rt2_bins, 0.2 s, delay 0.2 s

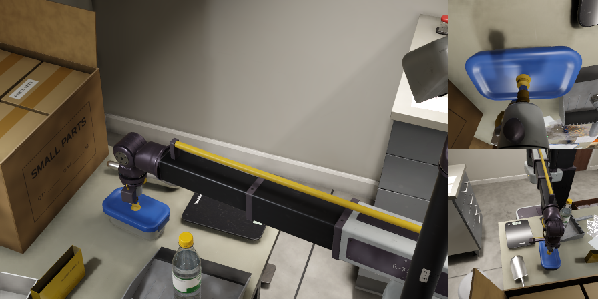R 211 860 64, 0 0 -100, 0 -100 0, 0. Camera -874 255 1306, 72 25 -65, 34 -94 2

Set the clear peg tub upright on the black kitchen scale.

0 128 128 131 128 128 128 255
